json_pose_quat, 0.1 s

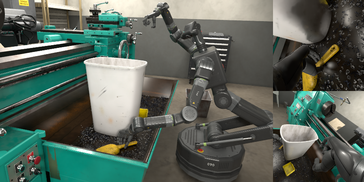R 583 -78 1106, 5 25 -97, 74 64 20, 24, tips 16 20 106, 16 74 108, 7 43 74, -10 40 66, -21 39 60. L 580 483 376, 22 20 -95, -68 74 0, 22, tips 14 -27 125, 21 -64 126, 4 -63 125, -13 -58 121, -28 -59 109. Camera 205 1593 1141, 25 -91 -32, -96 -28 4
{"right": {"position": [0.583, -0.078, 1.106], "rotation": [0.031, -0.407, -0.904, -0.127], "gripper": 0.024, "thumb": [0.016, 0.020, 0.106], "index": [0.016, 0.074, 0.108], "middle": [0.007, 0.043, 0.074], "ring": [-0.010, 0.040, 0.066], "little": [-0.021, 0.039, 0.060]}, "left": {"position": [0.580, 0.483, 0.376], "rotation": [0.141, -0.360, 0.921, 0.053], "gripper": 0.022, "thumb": [0.014, -0.027, 0.125], "index": [0.021, -0.064, 0.126], "middle": [0.004, -0.063, 0.125], "ring": [-0.013, -0.058, 0.121], "little": [-0.028, -0.059, 0.109]}}

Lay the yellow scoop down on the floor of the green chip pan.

{"right": {"thumb": [0.016, 0.019, 0.106]}, "left": {"gripper": 0.024, "thumb": [0.014, -0.026, 0.125], "index": [0.021, -0.066, 0.126], "middle": [0.004, -0.066, 0.125], "ring": [-0.013, -0.062, 0.121], "little": [-0.028, -0.062, 0.109]}}
